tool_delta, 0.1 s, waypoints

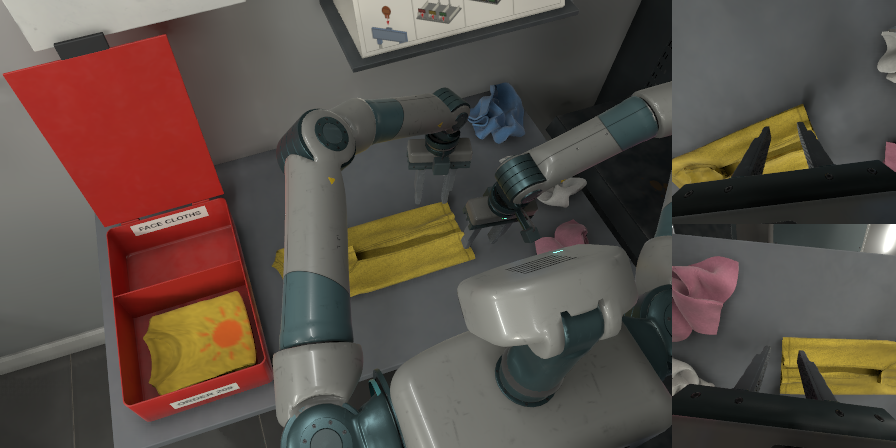R 253 1050 639, -11 99 13, -97 -8 -22, 50. L 160 1054 758, -4 100 -7, 100 4 2, 49. Base. Camera 1126, -5 83 55, 100 6 0

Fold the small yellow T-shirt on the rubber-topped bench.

R499509511499500498499 L510521509502499479500 B500500500
